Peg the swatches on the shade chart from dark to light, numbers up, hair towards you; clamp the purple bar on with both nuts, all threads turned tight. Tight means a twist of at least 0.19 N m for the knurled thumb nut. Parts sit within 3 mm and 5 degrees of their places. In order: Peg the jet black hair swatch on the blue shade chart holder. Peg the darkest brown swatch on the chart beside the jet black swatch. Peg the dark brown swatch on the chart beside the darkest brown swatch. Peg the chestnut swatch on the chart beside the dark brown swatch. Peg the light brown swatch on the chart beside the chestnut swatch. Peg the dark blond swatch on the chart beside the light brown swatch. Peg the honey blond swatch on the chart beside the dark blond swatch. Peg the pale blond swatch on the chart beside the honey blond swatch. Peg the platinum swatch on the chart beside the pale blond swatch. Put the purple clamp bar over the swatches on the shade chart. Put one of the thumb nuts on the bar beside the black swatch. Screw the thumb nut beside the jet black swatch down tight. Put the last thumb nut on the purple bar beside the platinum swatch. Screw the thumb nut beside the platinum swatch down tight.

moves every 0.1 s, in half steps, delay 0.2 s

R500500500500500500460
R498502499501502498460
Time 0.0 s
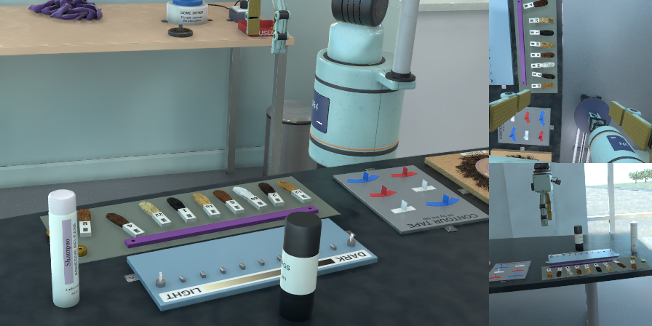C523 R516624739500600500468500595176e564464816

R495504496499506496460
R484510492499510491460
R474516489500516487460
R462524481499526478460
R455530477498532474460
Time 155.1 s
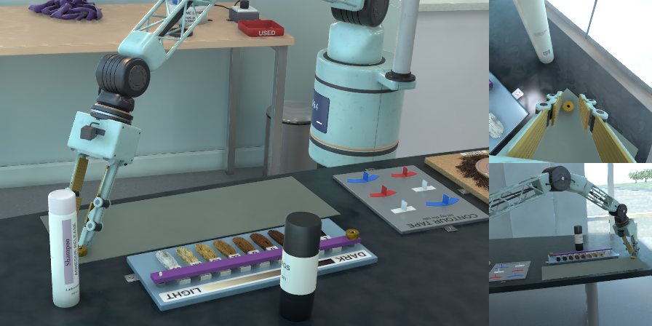C523 R420697613477588459413500550041e501571734

hold
R502506501
R504512501
R504520501
R504522501
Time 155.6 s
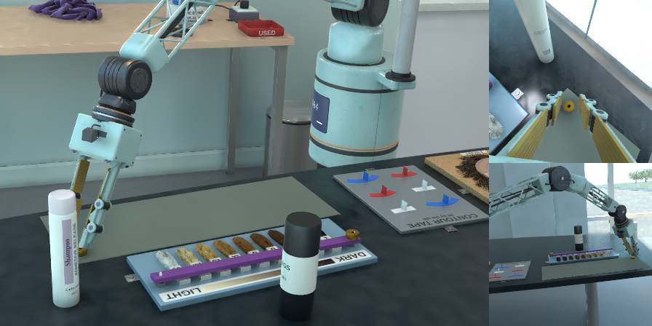C523 R420698613476588459413500550041e502571734

R500520500
R500512500
hold
R500500500
hold
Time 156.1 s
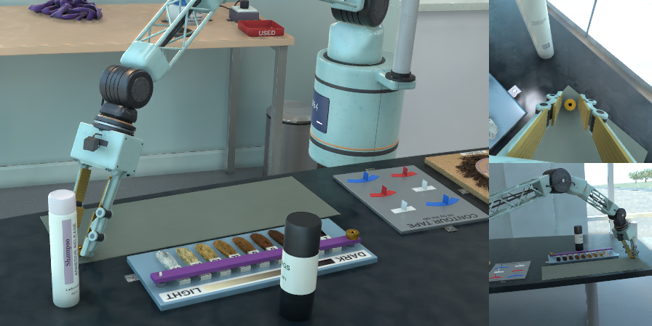C523 R421703613476588459413500550041e502573733

R500500500501500498483
hold
hold
hold
hold
hold
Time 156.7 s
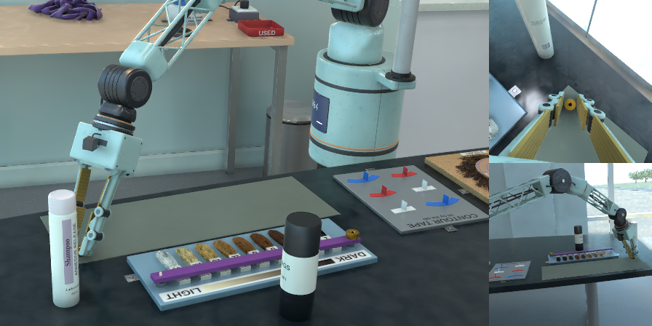C523 R421702613477588459413500550027e501573733

R500500500499500502496
hold
hold
R500490500
R500476500
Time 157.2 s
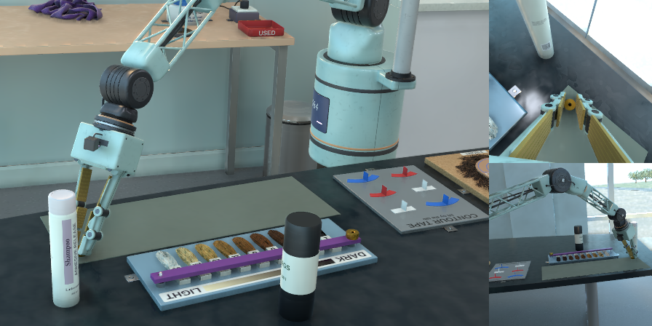C523 R421702613476588459413500550027e502573733

R503450499
R508432494503498499500
R527430482503488499500
R549446466503480499500
R570474450500472500500
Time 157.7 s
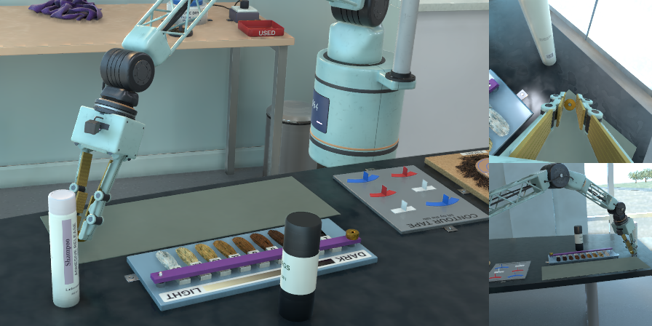C523 R422691612477588459413500549027e503567734

R580488443498468499500
R586496438498466499500
R584498439499466497500
R586500440499466497500
R586502440499464497500
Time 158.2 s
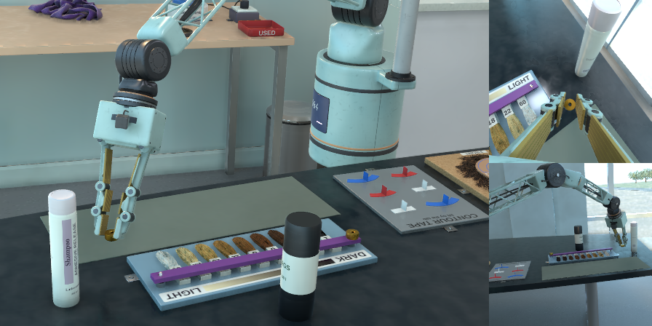C523 R442685599488589455403499524027e510566730

R580500443496466499500
R570506448497468497500
R553516461497476497500
R536524474499486497500
R520524485496494499500
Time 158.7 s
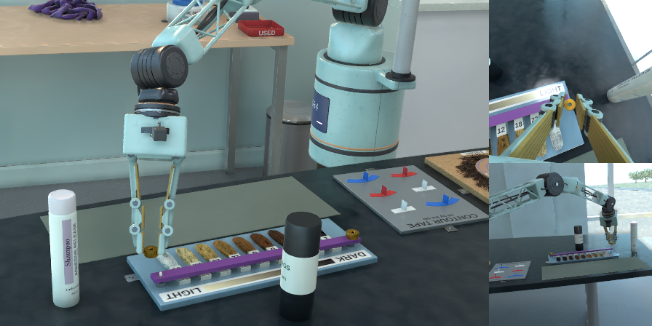C523 R463685584502589454400499494027e516577723

R508520494
R501512498
hold
hold
hold
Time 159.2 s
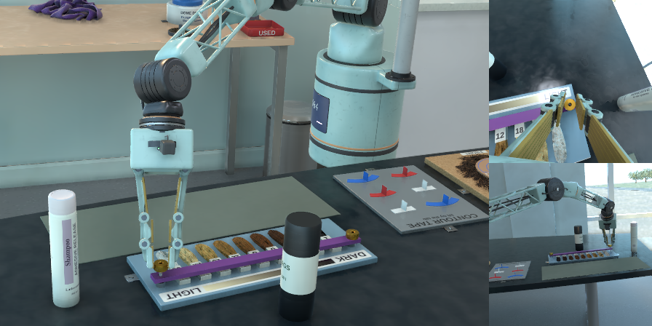C523 R466690581505588453400500490027e516583721

R500502500
R500506500
R500510500
R500512500
R499512502
R499510502
R500508500
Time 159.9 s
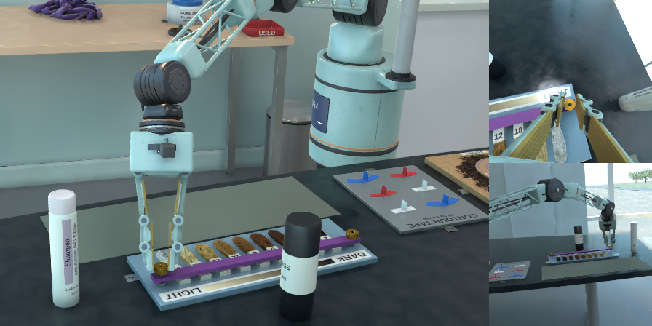C523 R466692581505588453400500490027e516584720

hold
R500504500
hold
hold
R500504500500508500500
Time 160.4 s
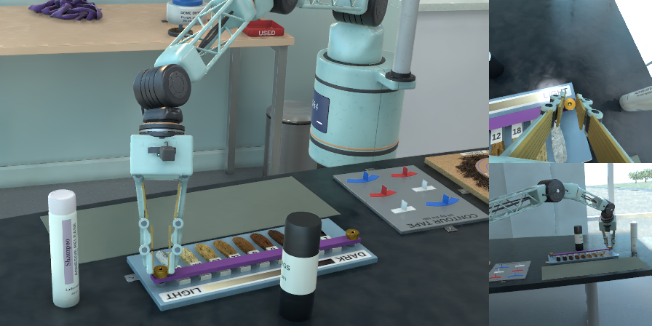C523 R466694581505588453400500490026e516585720

R500504500500518500500
R500504500500528500500
R500504500503534499500
R500504500501538498500
R500502500501540496500
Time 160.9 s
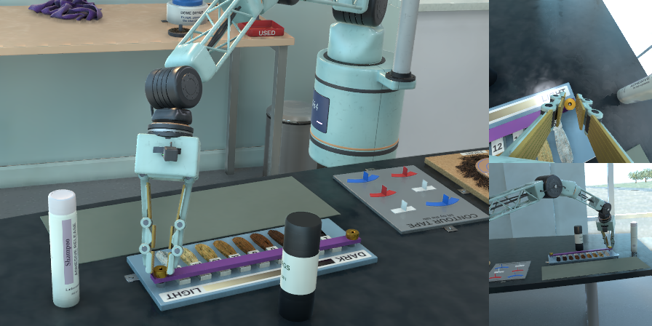C523 R466694581496588453400499506026e519579720

R500502500499540496500
R500502500499540496500
R500502500499538497500
R500502500499538496500
R499502502499540496500
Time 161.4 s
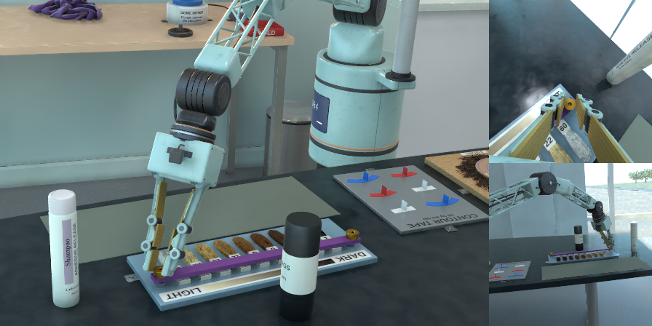C523 R466694581479588458409498542026e528575717

R499502502497540497500
R499502502497538497500
R499502502497538497500
R499502502499532497500
R499502502498522499500
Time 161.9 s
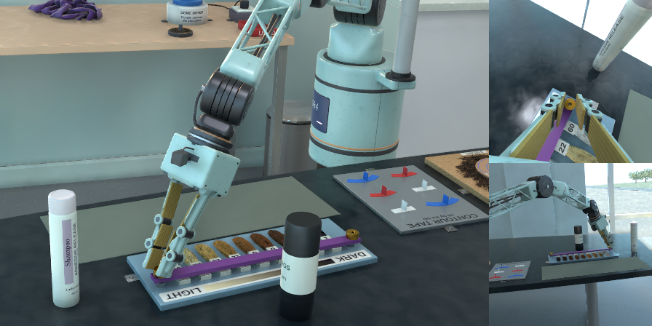C523 R466694582465588468430499572026e535579713

R499502502499512497500
hold
hold
R500500500500500500500
hold
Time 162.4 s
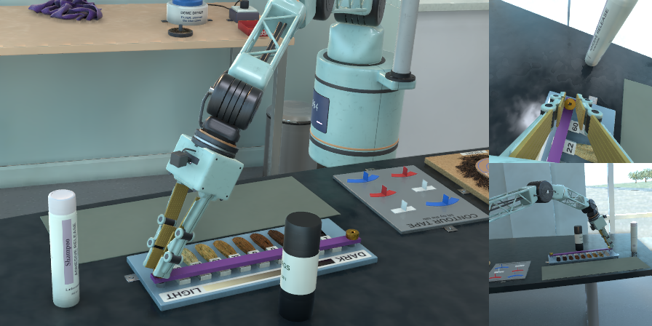C523 R466694582462588473442500581026e537586711

hold
hold
R500500500500500500510
R500500500500500500507
hold
hold
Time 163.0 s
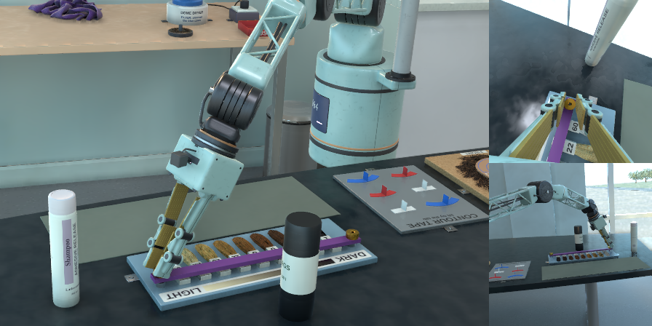C523 R466694582462588473442499581026e537586711

hold
R500500500498488499500
R500498500498474499500
R499496502500462500500
R500496500501454498500
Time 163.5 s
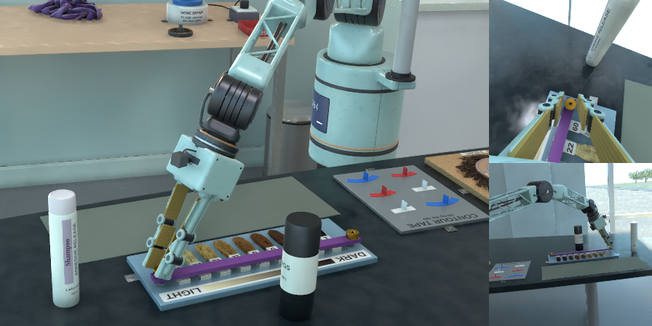C523 R466694581463588472439499579034e537584711

R500500500499450497500
R500496500499450497500
R500500500499452497500
R500500500499454497500
R499500502499452497500
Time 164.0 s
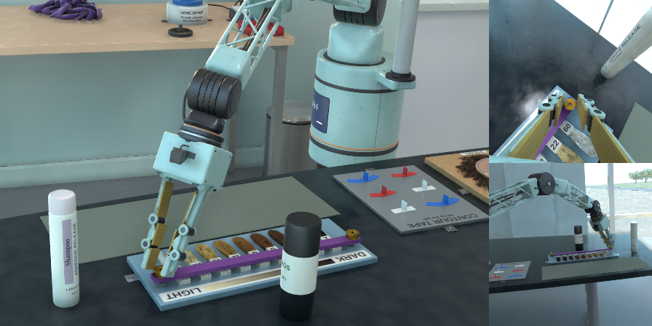C523 R466693582476588459413499549034e530575716

R500500500501450496500
R501502498501450496500
R501502498499454497500
R502500501497462497490
R502500501499476497500
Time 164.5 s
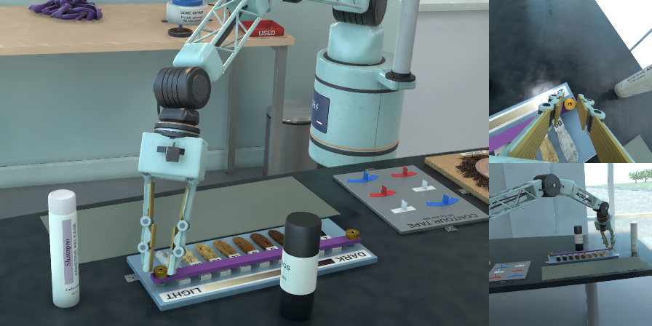C523 R466694581495589454400499508033e521579720

R500502500499490497500
hold
hold
hold
R501498498500502500496
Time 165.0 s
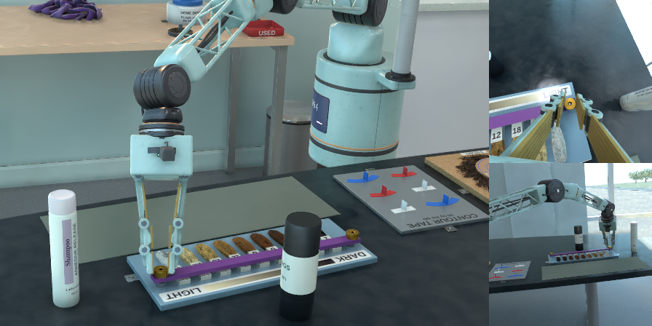C523 R466694582505588453401500490026e516585720

R501500498500510500500
R501500498500522500500
R501502498500536500500
R501502498501546498500
R501502498501550498500
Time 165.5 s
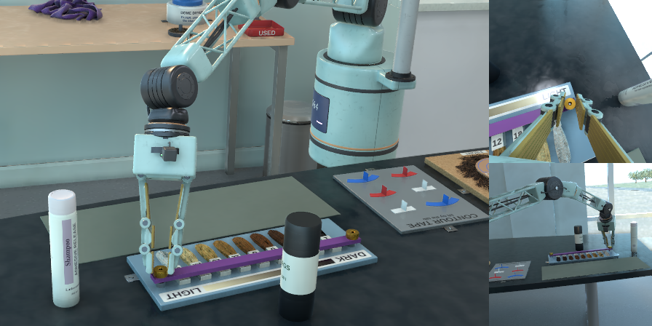C523 R466694582499588453400499501026e518582720

R501502498499548496500
R501500498497546495500
R501500498497544495500
R501502498499546497500
R500502500497548497500
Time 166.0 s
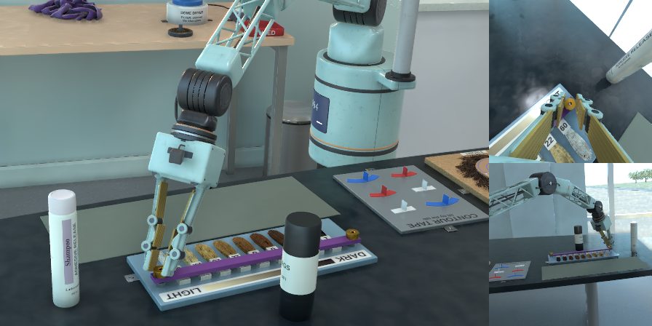C523 R466694582478588459410498544026e528575717

R500502500497548497500
R500502500497542497500
R500502500497534497500
R499502502494522498500
hold
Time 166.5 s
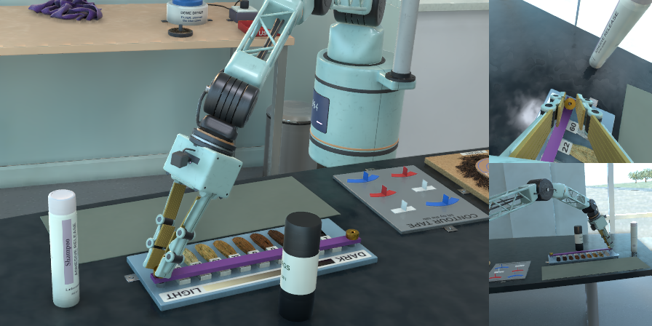C523 R466694582463589472436498577026e536583712

hold
R498500499501500498510
R498500499501502498507
hold
R500502500500500500500
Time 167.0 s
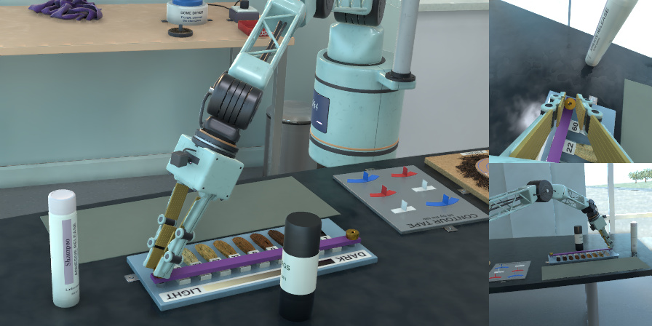C523 R466694582462588473441500581027e537585711

hold
R500498500499490502500
R500496500500476500500
R500494500500462500500
R500498500501454498500
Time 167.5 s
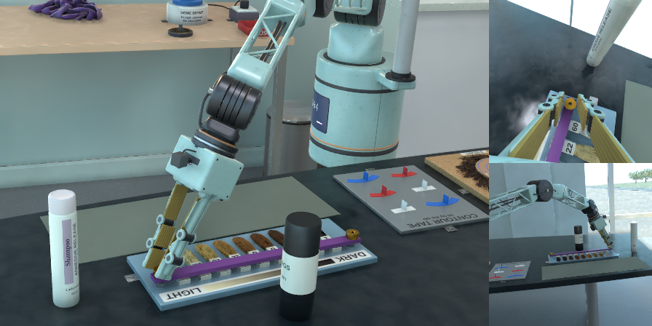C523 R466694582463588471437500578034e537584711

R500500500499452497500
R500498500499452497500
R500498500499452497500
R501500498499452497500
R500500500499452497500
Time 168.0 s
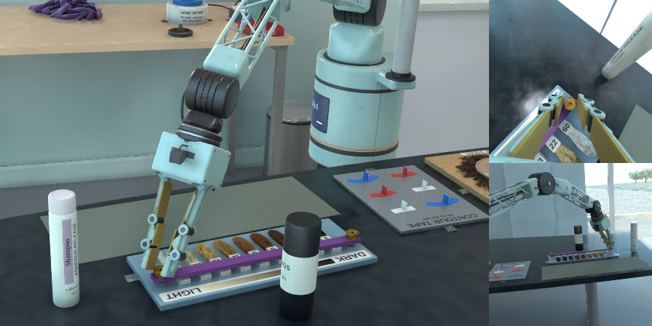C523 R466694582477588459412499547034e530575716

R500500500499450497500
R501500498499450496500
R501502498499454496500
R503502499499460497490
R502500501499474497500
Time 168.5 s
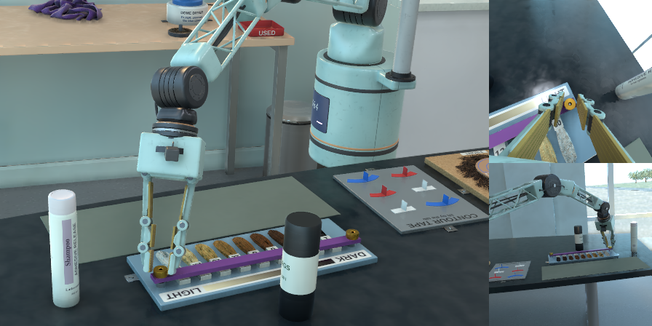C523 R466694582497589454400499505034e521578720

hold
hold
hold
R503502499500508500496
R501504498500520500500
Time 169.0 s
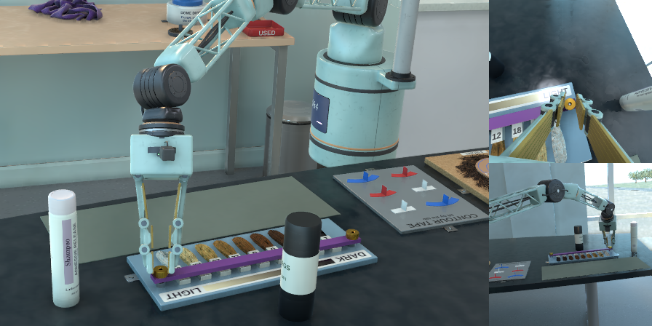C523 R466694582505588453401500490026e516585720

R500504500500536500500
R500504500501546498500
R500504500501548496500
R501504498502546494500
R500502500499546496500
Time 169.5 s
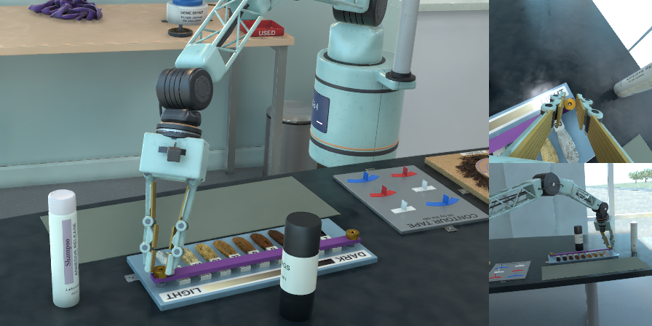C523 R466694582489588454402498519026e522576720

R502502501497546497500
R502502501497546497500
R500502500498548493500
R500504500498550493500
R499502502497544497500
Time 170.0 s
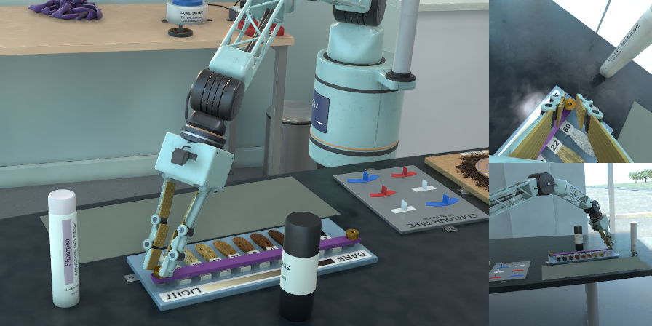C523 R466694581471588463419498558026e532575715

R500502500496534499500
R499502502496522499500
hold
hold
R500502500499502497510
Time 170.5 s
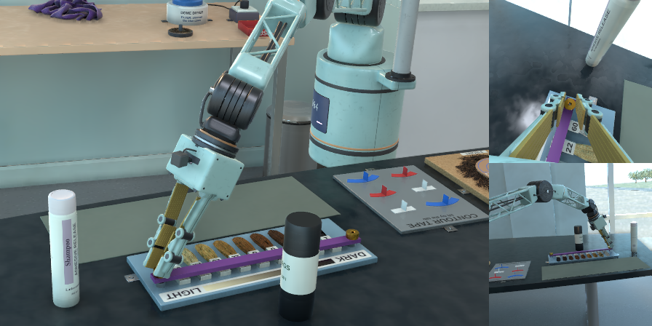C523 R466694582461588473441499581026e537585711

R500502500501502498507
hold
hold
hold
R500498500500492500500
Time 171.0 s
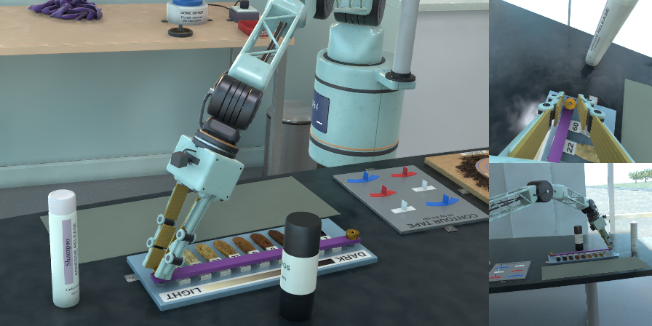C523 R466694582462588473441500581034e537585711

R500498500500478500500
R498496499500464500500
R498496499498454499500
R500500500499452497500
R502498501499452497500
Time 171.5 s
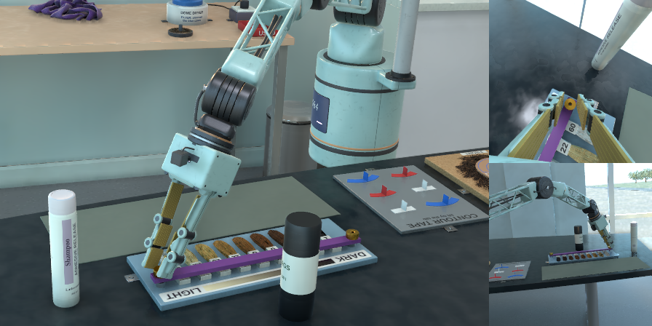C523 R466694581467588466427499569034e535580713

R500500500501452498500
R500498500501452498500
R500498500499452496500
R500500500499450496500
R501502498499450497500
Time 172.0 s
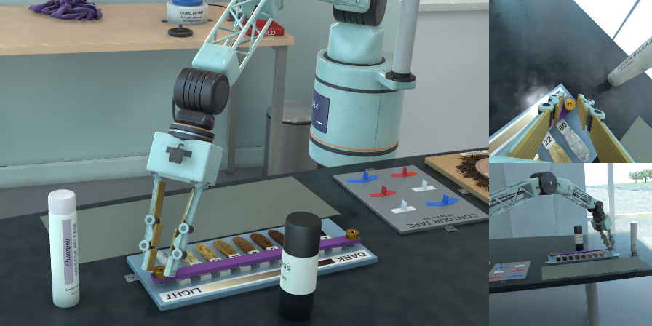C523 R466693581484588456405498532034e527575718

R501502498499454497500
R501502498499458497490
R502500501499472497500
R500502500499488497500
hold
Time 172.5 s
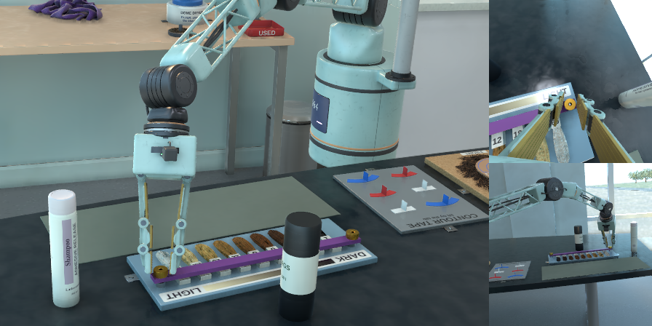C523 R466694581502589454400499492033e518583720

hold
R503498499498508499500
R501500498498520499496
R501500498500534500500
R501500498503544499500
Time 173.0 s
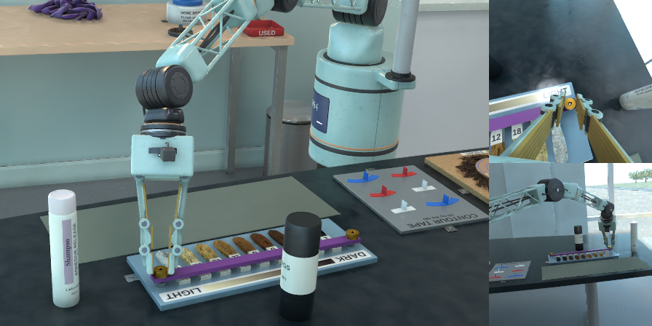C523 R466694582502588453400500494026e517584720

R501500498501548498500
R501500498499548496500
R501500498497546495500
R501500498497546495500
R500500500497546497500
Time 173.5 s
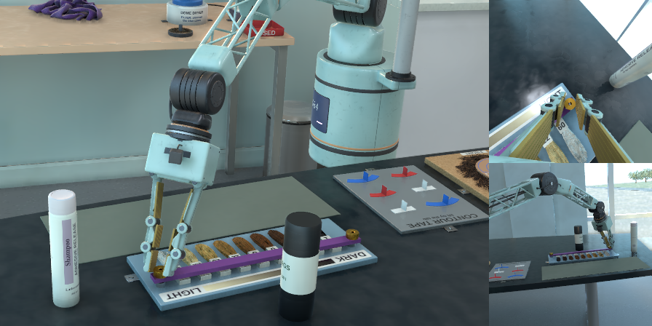C523 R466694582482589457406498535026e526575718

R500500500497548495500
R500500500497548497500
R500500500497544497500
R500500500497536497500
R500500500497524497500
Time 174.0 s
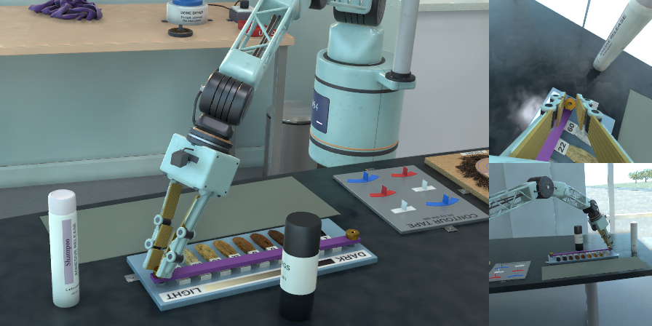C523 R466694582465588469430498571026e535580713

R499500502496512499500
hold
hold
R500500500501500498510
R500500500500500500507
